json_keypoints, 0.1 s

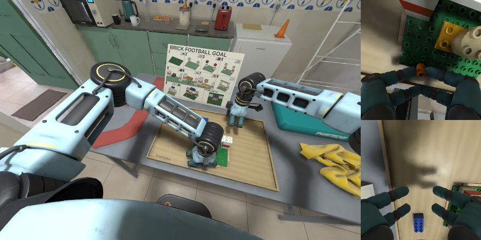R 542 -140 62, 0 0 -100, -100 -4 0, 38, tips 19 -27 111, 19 27 112, -19 27 112, -19 -27 112. L 316 -24 19, 0 -1 -100, 25 -97 1, 10, tips 19 13 109, 19 -13 109, -19 -6 108, -19 6 108. Base. Camera 127 18 547, 59 15 -79, 24 -97 0
{"right": {"points": [542.3, -140.1, 182.0, 571.1, -138.8, 62.0, 513.1, -141.3, 62.1], "thumb": [18.6, -27.0, 111.4], "index": [18.6, 27.2, 111.6], "middle": [-18.6, 27.3, 111.6], "ring": [-18.6, -27.0, 111.7]}, "left": {"points": [315.6, -23.5, 139.2, 319.5, -38.8, 19.3, 312.0, -9.7, 19.1], "thumb": [18.5, 13.0, 108.6], "index": [18.6, -13.2, 108.8], "middle": [-18.6, -5.6, 107.8], "ring": [-18.6, 5.5, 107.8]}, "base": [0.0, 0.0, 0.000]}

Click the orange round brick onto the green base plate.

{"right": {"points": [542.3, -140.3, 182.0, 571.0, -138.9, 62.0, 513.1, -141.5, 62.1], "thumb": [18.6, -26.8, 111.3], "index": [18.6, 26.8, 110.9], "middle": [-18.6, 26.8, 110.9], "ring": [-18.6, -26.3, 111.1]}, "left": {"points": [316.5, -23.9, 134.7, 319.2, -34.4, 14.8, 314.2, -15.1, 14.7], "thumb": [18.5, 7.7, 105.7], "index": [18.6, -5.5, 103.9], "middle": [-18.6, 0.0, 103.8], "ring": [-18.6, 0.0, 103.8]}, "base": [-0.1, -0.1, 0.000]}
